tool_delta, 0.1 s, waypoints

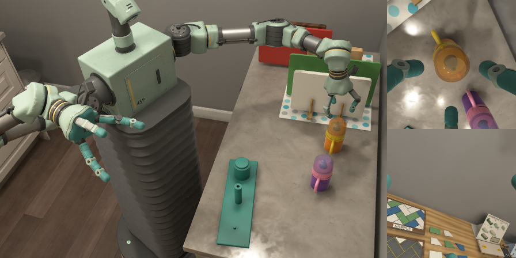R -233 662 615, 82 14 -56, -54 -12 -83, 142, tips 0 -82 147, 71 41 147, -71 41 147. L 430 1054 1094, 15 99 -5, 92 -16 -37, 73, tips 0 44 146, 39 -22 146, -38 -23 147. Base. Camera 1259, -6 71 70, 100 9 0

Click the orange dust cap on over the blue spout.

R500499499500500500500 L519480459473502496501t500499500i500501500m501500499 B500500500
